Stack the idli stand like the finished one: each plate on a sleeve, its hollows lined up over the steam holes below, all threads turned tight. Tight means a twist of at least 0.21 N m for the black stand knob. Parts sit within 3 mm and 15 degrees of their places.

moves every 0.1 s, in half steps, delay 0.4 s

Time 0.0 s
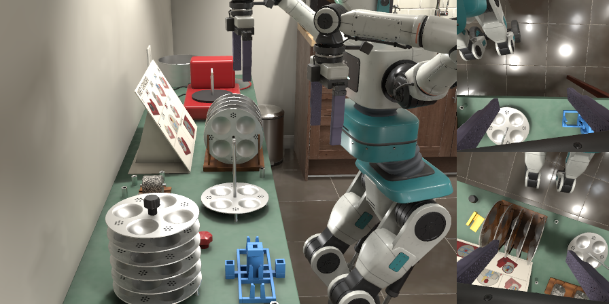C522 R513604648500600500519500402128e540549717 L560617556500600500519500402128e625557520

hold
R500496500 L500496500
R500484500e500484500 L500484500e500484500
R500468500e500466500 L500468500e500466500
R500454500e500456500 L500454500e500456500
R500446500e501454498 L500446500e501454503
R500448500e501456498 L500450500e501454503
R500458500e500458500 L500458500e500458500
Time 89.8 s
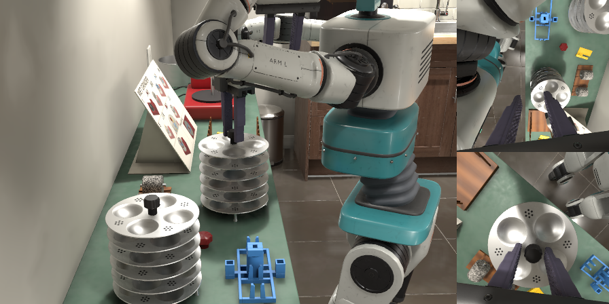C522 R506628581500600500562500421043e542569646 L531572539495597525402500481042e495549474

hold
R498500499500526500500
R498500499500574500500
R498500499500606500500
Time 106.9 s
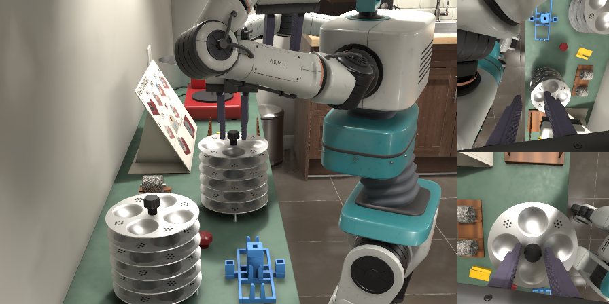C522 R506628581500600500600500492043e542563646 L531572539495597525402500481042e495549474

R500500500500388500500
R500500500500390500500
R498500499500390500500
R500500500500388500500
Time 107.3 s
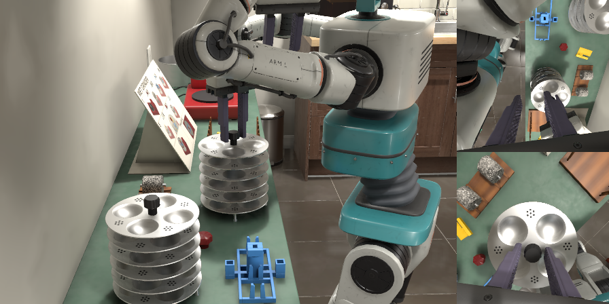C522 R506629581500600500576500565043e542564646 L531572539495597525402500481042e495549474

R500500500500388500500
R500500500500390500500
R500500500500390500500
R500500500500388500500
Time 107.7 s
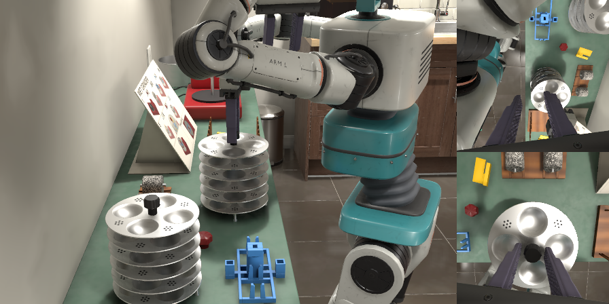C522 R506629581500600500503500600043e542566646 L531572539495597525402500481042e495549474

R500500500500388500500
R500500500500390500500
R500500500500398500493
R500500500500434500500
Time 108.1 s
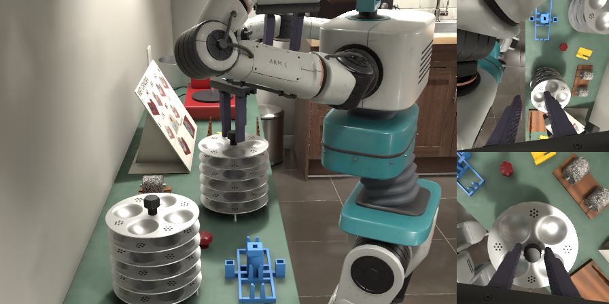C522 R506629581500600500428500570043e542567646 L531572539495597525402500481042e495549474

hold
hold
hold
R500500500500500500493
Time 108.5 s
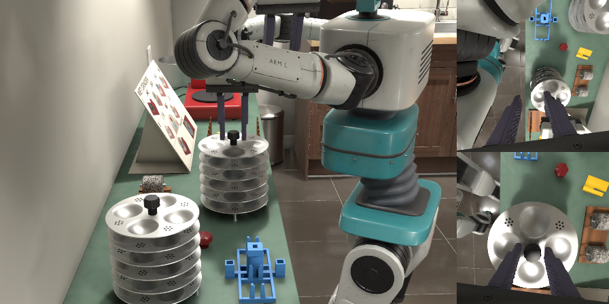C522 R506629581500600500400500500043e542567646 L531572539495597525402500481042e495549474

hold
R500500500500500500493
hold
hold
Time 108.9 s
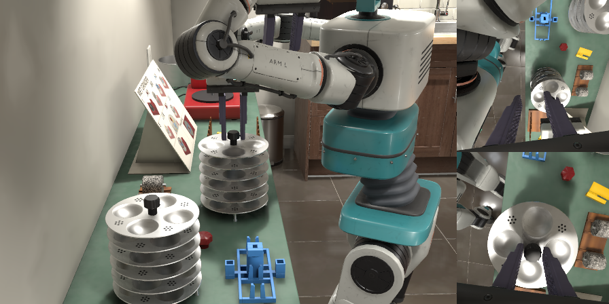C522 R506629581500600500400500496031e542568646 L531572539495597525402500481042e495549474

R500500500500508500500
R500500500500546500500
R500502500500586500500
R500504500500604500500
R500504500500608500500
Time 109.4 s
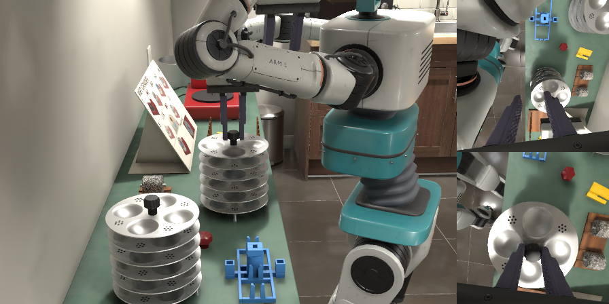C522 R506629581500600500400500496030e542568646 L531572539495597525402500481042e495549474

R498506499500608500500
R498508499500608500500
R498508499500608500500
R498510499500608500500
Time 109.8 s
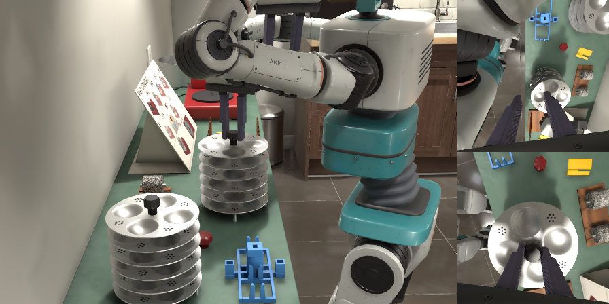C522 R506629581500600500412500547030e542567646 L531572539495597525402500481042e495549474

R498512499500608500500
R498512499500610500500
R497512501500612500500
R497512501500612500500e499510502
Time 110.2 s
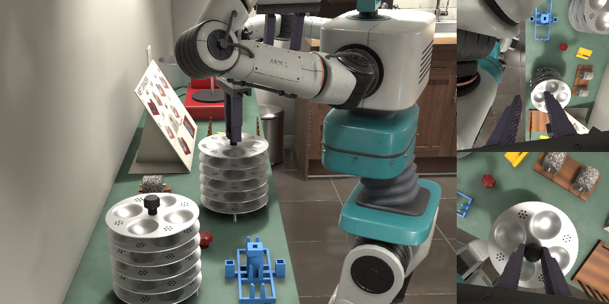C522 R506629581500600500473500596030e542566646 L531572539495597525402500481042e495549474

R499512502500614500500e499510502
R499512502500612500500e500500500
R499512502500600500500
R499512502500586500500
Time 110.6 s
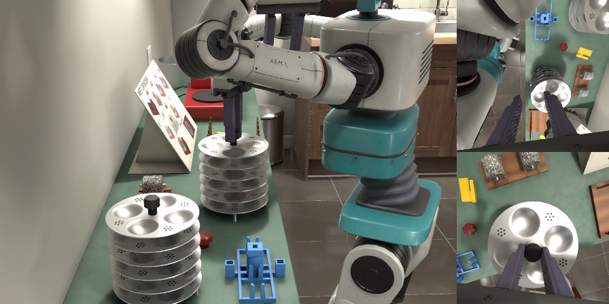C522 R506629580500600500552500586030e542565646 L531572539495597525402500481042e495549474

R499512502500568500500
R499512502500548500500
R499512502501526498500
R499512502501512498500
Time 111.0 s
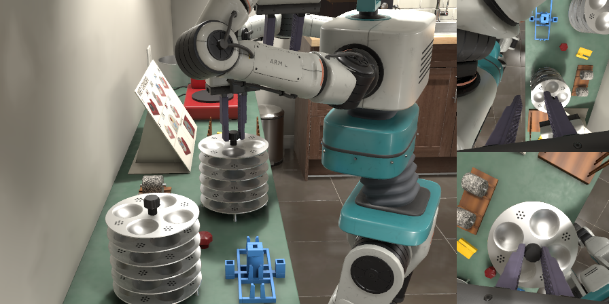C522 R506629580500600500597500523030e542565646 L531572539495597525402500481042e495549474

hold
hold
R499510502500502500515
hold
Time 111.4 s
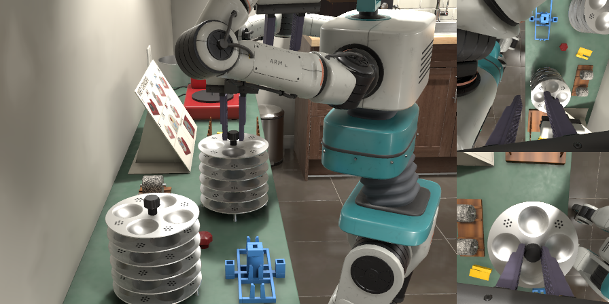C522 R506629580500600500599500488030e542564646 L531572539495597525402500481042e495549474

hold
hold
hold
hold
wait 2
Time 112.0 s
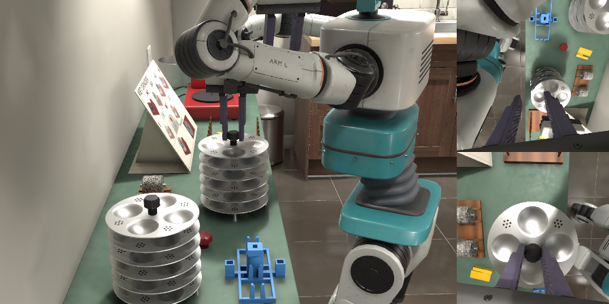C522 R506629580500600500599500486030e542564646 L531572539495597525402500481042e495549474

hold
R500488500
R500472500
R497454508
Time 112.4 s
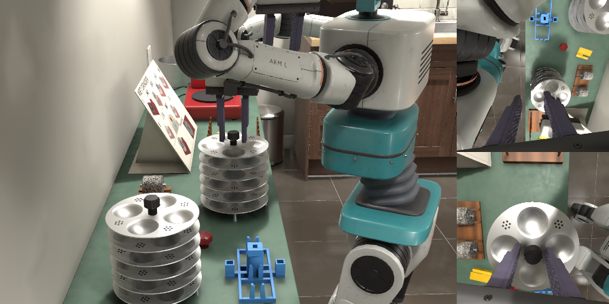C522 R506630581500600500599500486045e542565646 L531572539495597525402500481042e495549474

R496444520
R492448548
R486458573
R485472582
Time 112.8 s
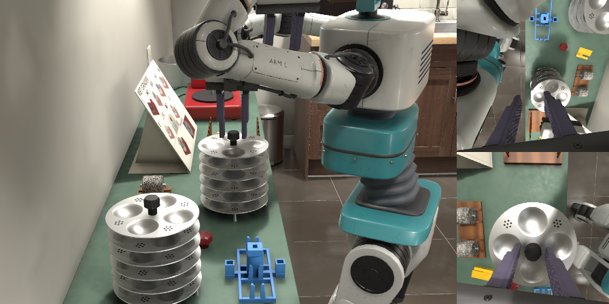C522 R506626581500600500599500486045e542563646 L531572539495597525402500481042e495549474

R486484573
R489492551
R494496532
R497498514
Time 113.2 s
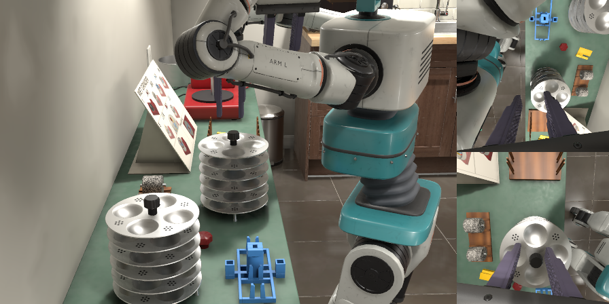C522 R503616593500600500599500486045e546558652 L531572539495597525402500481042e495549474

hold
hold
hold
hold
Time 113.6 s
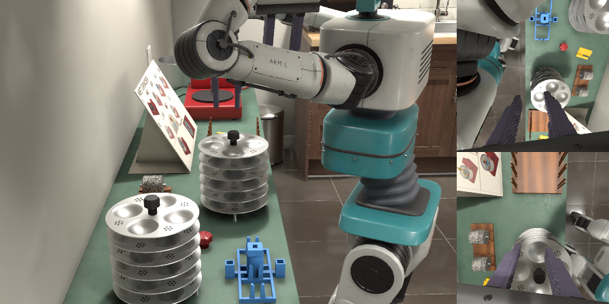C522 R502614603500600499599500485045e550558659 L531572539495597525402500481042e495549474

hold
hold
hold
hold
